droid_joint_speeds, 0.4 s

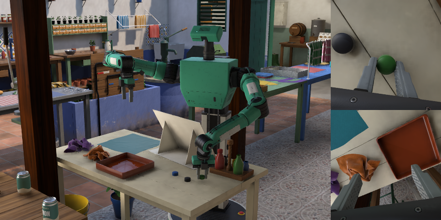R joints 118 57 -106 107 -73 93 -98, 545 -316 377, -1 0 -100, 56 83 0, 79. L joints 76 26 -101 61 103 -77 63, 666 185 33, -26 -14 -96, -50 86 1, 28. Torso joints 698. Base. Camera 2605 886 887, -88 -41 -24, -42 91 -1

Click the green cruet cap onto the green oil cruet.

[0.00, 0.00, 0.00, 0.00, 0.00, 0.00, 0.00, 0.28, 0.20, 0.25, 0.01, 0.31, 0.07, -0.14, 0.07, 1.00, -0.003, 0.000, 0.000, 0.000]
